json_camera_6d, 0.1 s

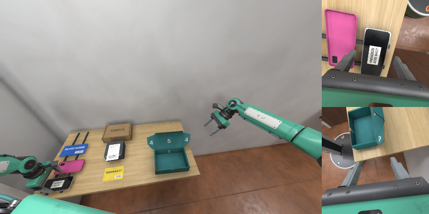R 300 141 704, -56 71 42, -9 -56 82, 72. L -601 418 628, 10 76 64, 13 63 -77, 90. Base. Head 10 39. Camera 795, 0 -77 -63
{"right": {"position": [0.300, 0.141, 0.704], "rotation": [-0.825, -0.422, -0.377, -0.091, -0.558, 0.825], "gripper": 0.072}, "left": {"position": [-0.601, 0.418, 0.628], "rotation": [0.986, -0.159, 0.040, 0.133, 0.627, -0.768], "gripper": 0.090}, "base": [0.000, 0.000, 0.000], "head": [0.168, 0.681]}

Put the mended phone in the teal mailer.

{"right": {"position": [0.300, 0.141, 0.704], "rotation": [-0.824, -0.422, -0.377, -0.091, -0.558, 0.825], "gripper": 0.072}, "left": {"position": [-0.613, 0.432, 0.636], "rotation": [0.986, -0.159, 0.040, 0.133, 0.627, -0.768], "gripper": 0.090}, "base": [0.000, 0.000, 0.000], "head": [0.168, 0.683]}
